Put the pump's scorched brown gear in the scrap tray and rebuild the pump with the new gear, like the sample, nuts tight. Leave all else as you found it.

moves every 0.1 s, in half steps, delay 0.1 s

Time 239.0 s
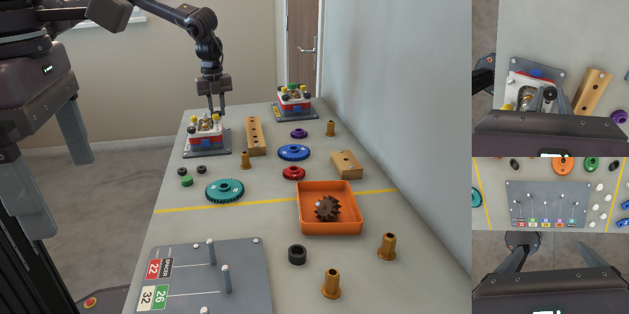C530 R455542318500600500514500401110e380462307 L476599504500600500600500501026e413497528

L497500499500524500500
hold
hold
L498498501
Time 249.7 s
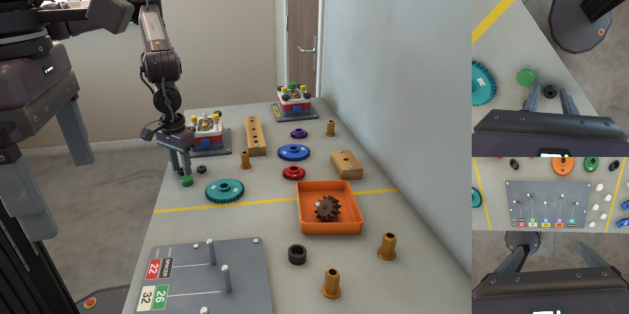C530 R455542317500600500514500401110e380462307 L452616444500600500423500564039e432512506

hold
hold
L497498504500500500478
hold
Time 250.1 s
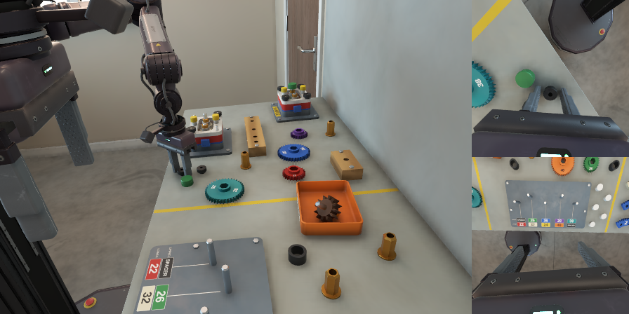C530 R455542317500600500514500401110e380462307 L452617444500600500423500564039e432512506

hold
hold
hold
hold
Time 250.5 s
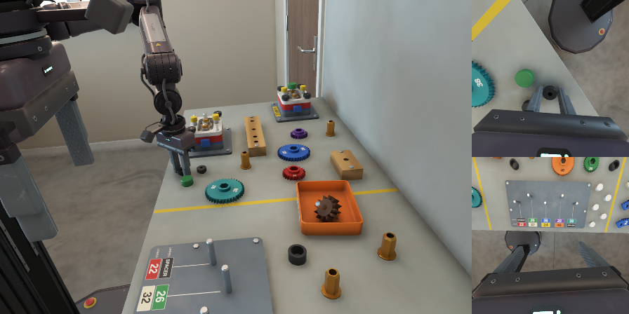C530 R455542317500600500514500401110e380462307 L452617444500600500423500564026e432512506

L498500501
hold
hold
L498500501500500500490
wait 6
L496482502
L496462502500492500500
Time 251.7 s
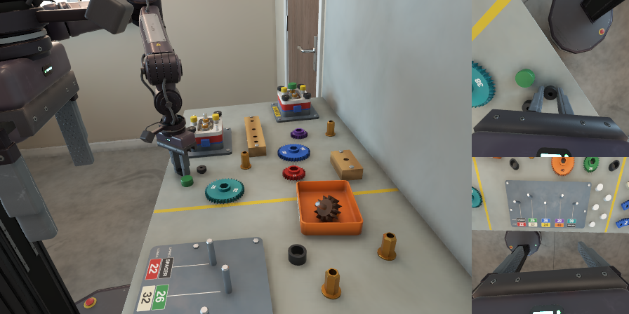C530 R455542317500600500514500401110e380462307 L451616444500600500423500564025e432511506

L499440503500454500500
L504426507500412500500e489458513
L512412519500394500500e483440516
L521408532500392500500e475430518
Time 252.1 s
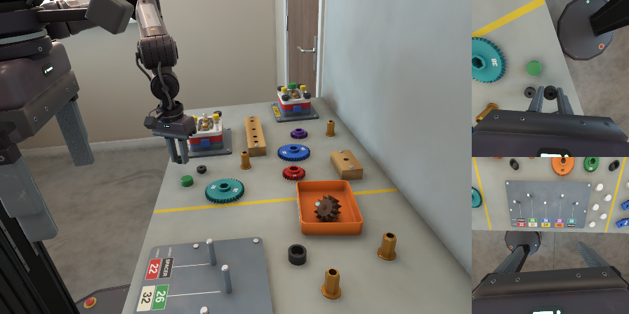C530 R455542317500600500514500401110e380462307 L453602446500600500403500524025e429502510

L537430553500390500500e469436523
L554456573500390500500e470468529
L565478584498390501500e477502533
L564494586500392500500e484512526
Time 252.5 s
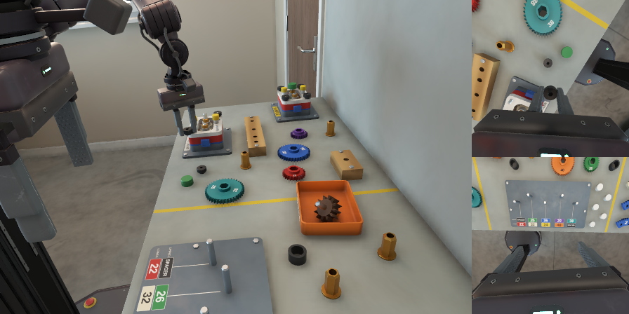C530 R455542317500600500514500401110e380462307 L462589458500600500418500443025e423494517

L557502578500392500500e492502511
L549506567500392500500e497506506
L534514548502392499500e503522505
L519526528502398499500e508532502
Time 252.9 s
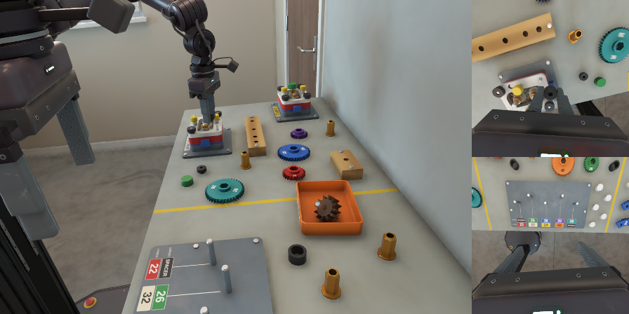C530 R455542318500600500514500401110e380462307 L475590474499600499487499401025e421497520

L507524514501438497500
L500516504499480498500
hold
hold
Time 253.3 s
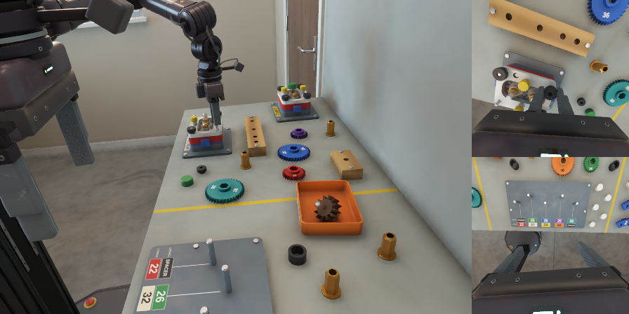C530 R455542317500600500514500401110e380462307 L477594477500600500525500403025e422500520

hold
hold
L496502500
L496504500
L496506500
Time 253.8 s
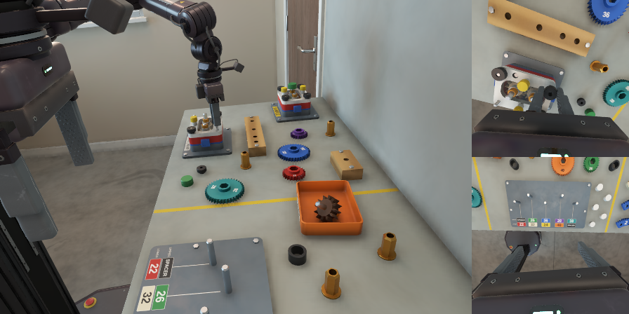C530 R455542317500600500514500401110e380462307 L477595476500600500525500403025e422501520

L498508501
L498512501
L498512501
hold
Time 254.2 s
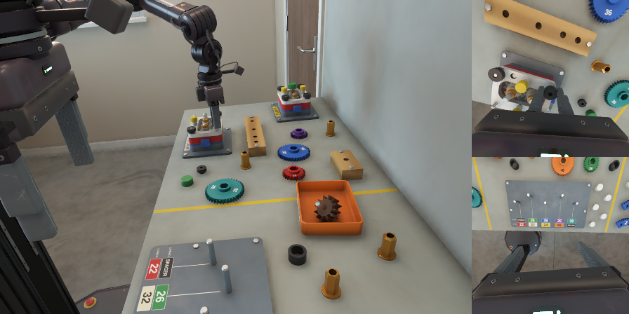C530 R455542317500600500514500401110e380462307 L477597476500600500525500403025e422502520

L496502502
hold
hold
L499500503500550500500
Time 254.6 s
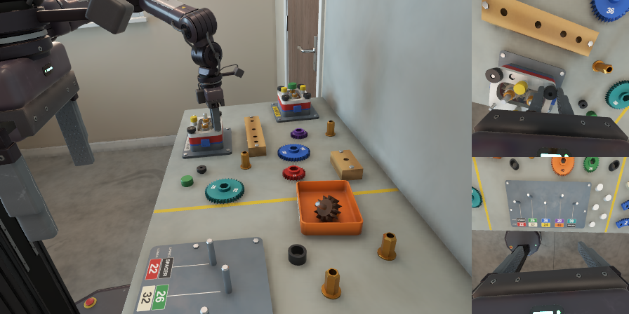C530 R455542317500600500514500401110e380462307 L476598476500600500525500403025e422502520

L499504503500600500500e508482485
L498502501500616500500
L499502503500616500500
L499502503500618500500e505476484
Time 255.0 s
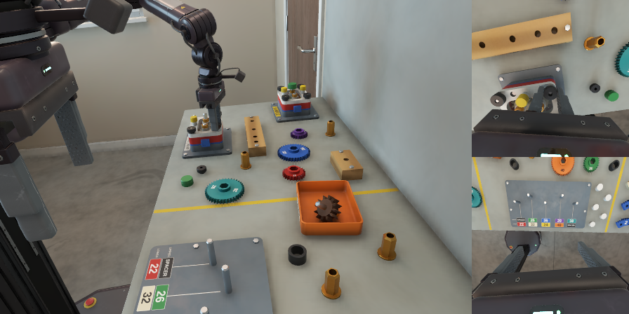C530 R455542317500600500514500401110e380462307 L476598476500600500456500410025e423498518

L499502503500618500500e505486488
L499502503500618500500
L499502503500618500500e504502495
L499502503500618500500
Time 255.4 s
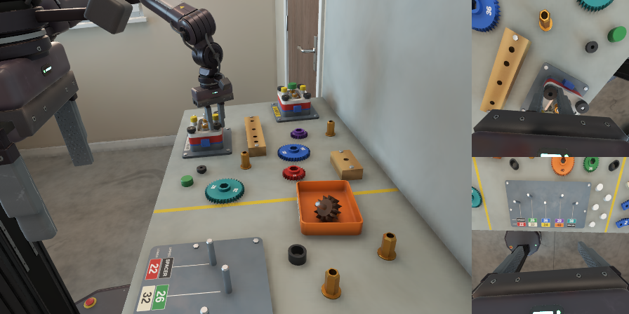C530 R455542317500600500514500401110e380462307 L477598477500600500402500479025e423495517

L498502501500616500500e504506498
L498502501500618500500
L498502501500618500500e504504495
L498502501500618500500e504506498
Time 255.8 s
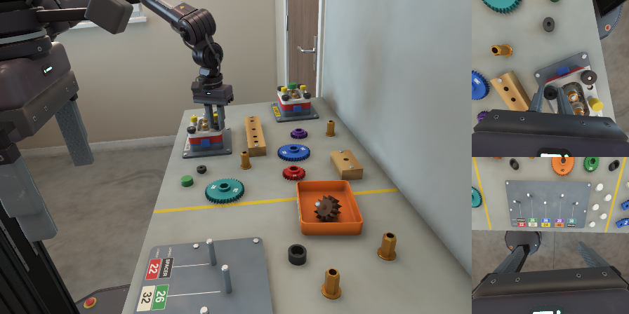C530 R455542317500600500514500401110e380462307 L477598477500600500423500563025e423495516

L498502501500618500500
L498502501500618500500e504504498
L498502501500618500500
L498502501500618500500e504506498
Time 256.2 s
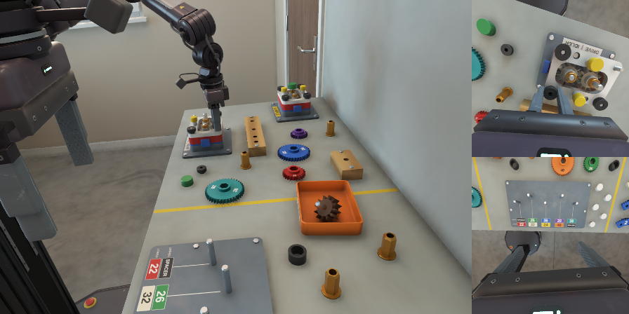C530 R455542317500600500514500401110e380462307 L477598476500600500501500600025e423495516

L498502501500618500500
L498502501500616500500e502504499
L498502501500616500500e502506499
L498502501500618500500e502504499
